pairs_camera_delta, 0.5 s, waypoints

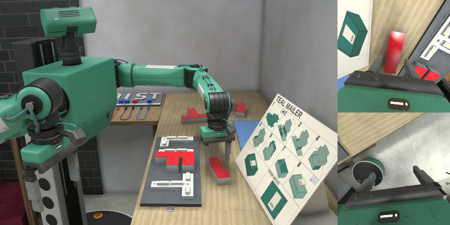R -243 168 701, 4 94 34, -35 33 -87, 110. L 171 163 1133, 5 94 34, -99 10 -14, 63. Base. Camera 606, -4 -94 -34

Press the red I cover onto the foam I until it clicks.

R: position x=+0 y=+0 z=+0 rotation rx=-0.1 ry=+0.0 rz=+0.0 | L: position x=+1 y=+12 z=+4 rotation rx=-0.1 ry=+0.2 rz=-0.1 | base forward=+0 left=+0 turn_left=+0.0
